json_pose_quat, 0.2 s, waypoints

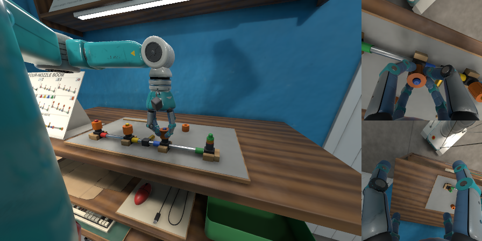R 417 -20 360, 0 0 -100, 0 100 0, 126, tips 0 -73 123, 72 0 123, 0 72 123, -72 0 123. L 332 361 78, -1 2 -100, -100 -9 1, 23, tips 0 12 121, 22 0 122, 0 -25 124, -13 0 120. Base. Head 47 19. Camera 140 69 234, 64 69 -33, 73 -68 0
{"right": {"position": [0.417, -0.020, 0.360], "rotation": [0.001, 0.000, -1.000, 0.000], "gripper": 0.126, "thumb": [0.000, -0.073, 0.123], "index": [0.072, 0.000, 0.123], "middle": [0.000, 0.072, 0.123], "ring": [-0.072, 0.000, 0.123]}, "left": {"position": [0.332, 0.361, 0.078], "rotation": [0.003, -0.739, 0.674, 0.008], "gripper": 0.023, "thumb": [0.000, 0.012, 0.121], "index": [0.022, 0.000, 0.122], "middle": [0.000, -0.025, 0.124], "ring": [-0.013, 0.000, 0.120]}, "base": [0.000, 0.000, 0.000], "head": [0.820, 0.331]}

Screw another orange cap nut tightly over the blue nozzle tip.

{"right": {"position": [0.417, -0.021, 0.360]}, "left": {"position": [0.333, 0.356, 0.077], "rotation": [0.004, -0.668, 0.744, 0.004], "gripper": 0.008, "thumb": [0.002, 0.004, 0.117], "index": [-0.011, -0.010, 0.102], "middle": [0.005, 0.016, 0.096], "ring": [-0.002, -0.009, 0.114]}}
